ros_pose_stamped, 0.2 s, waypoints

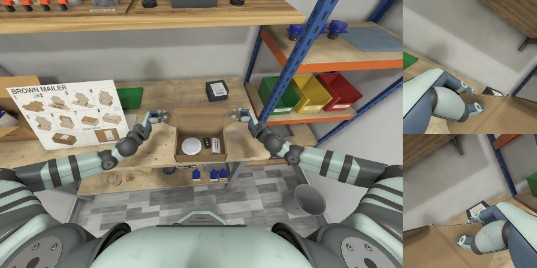R 537 -132 1082, 36 92 -18, 93 -36 0, 3, tips 13 31 105, 17 48 105, 3 46 106, -11 49 103. L 532 147 1087, 43 -89 -15, -90 -44 -1, 2, tips 13 -29 105, 18 -44 106, 4 -44 106, -11 -47 103. Base. Head 0 56. Camera 125 0 1544, 56 0 -83, 0 -100 0
right_pose: {position: {x: 0.5365, y: -0.1324, z: 1.0820}, orientation: {x: -0.633, y: -0.433, z: -0.530, w: 0.362}}
right_gripper: {position: 0.0032}
right_thumb: {thumb_x: 0.0125, thumb_y: 0.0310, thumb_z: 0.1049}
right_index: {index_x: 0.0173, index_y: 0.0478, index_z: 0.1053}
right_middle: {middle_x: 0.0029, middle_y: 0.0457, middle_z: 0.1062}
right_ring: {ring_x: -0.0105, ring_y: 0.0493, ring_z: 0.1027}
left_pose: {position: {x: 0.5322, y: 0.1466, z: 1.0865}, orientation: {x: 0.641, y: -0.406, z: 0.554, w: 0.342}}
left_gripper: {position: 0.0021}
left_thumb: {thumb_x: 0.0128, thumb_y: -0.0293, thumb_z: 0.1048}
left_index: {index_x: 0.0176, index_y: -0.0439, index_z: 0.1060}
left_middle: {middle_x: 0.0038, middle_y: -0.0442, middle_z: 0.1059}
left_ring: {ring_x: -0.0107, ring_y: -0.0471, ring_z: 0.1027}
base: {forward: 0.0000, left: 0.0000, turn_left: 0.000}
head: {pan: 0.000, tilt: 0.978}

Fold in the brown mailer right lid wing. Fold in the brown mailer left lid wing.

right_pose: {position: {x: 0.5215, y: -0.1275, z: 1.0791}, orientation: {x: -0.667, y: -0.376, z: -0.559, w: 0.317}}
right_gripper: {position: 0.0008}
right_thumb: {thumb_x: 0.0128, thumb_y: 0.0306, thumb_z: 0.1038}
right_index: {index_x: 0.0173, index_y: 0.0428, index_z: 0.1053}
right_middle: {middle_x: 0.0030, middle_y: 0.0458, middle_z: 0.1048}
right_ring: {ring_x: -0.0105, ring_y: 0.0490, ring_z: 0.1025}
left_pose: {position: {x: 0.5182, y: 0.1410, z: 1.0837}, orientation: {x: 0.675, y: -0.348, z: 0.581, w: 0.293}}
left_gripper: {position: 0.0000}
left_thumb: {thumb_x: 0.0137, thumb_y: -0.0393, thumb_z: 0.1013}
left_index: {index_x: 0.0170, index_y: -0.0369, index_z: 0.1035}
left_middle: {middle_x: 0.0037, middle_y: -0.0417, middle_z: 0.1038}
left_ring: {ring_x: -0.0107, ring_y: -0.0445, ring_z: 0.1017}
